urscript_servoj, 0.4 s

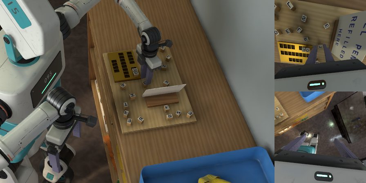R joints 137 50 -100 119 -51 98 -111, 316 -197 310, 0 0 -100, 0 -100 0, 128. L joints 112 78 -122 114 -90 79 86, 382 387 61, 0 0 -100, 77 -63 0, 29. Torso joints 394. Base. Camera 706 -800 1507, -18 60 -78, 93 37 7
servoj([2.3925, 0.8780, -1.7508, 2.0854, -0.8936, 1.7174, -1.9312]) # right
rq_move(0) # right
servoj([1.9529, 1.3563, -2.1299, 1.9939, -1.5732, 1.3714, 1.4999]) # left
rq_move(197) # left
set_torso([0.394])
set_base([0.000, 0.000, 0.0000])

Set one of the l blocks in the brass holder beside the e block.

servoj([1.9449, 1.3564, -2.1309, 1.9950, -1.5799, 1.3631, 1.4982]) # left
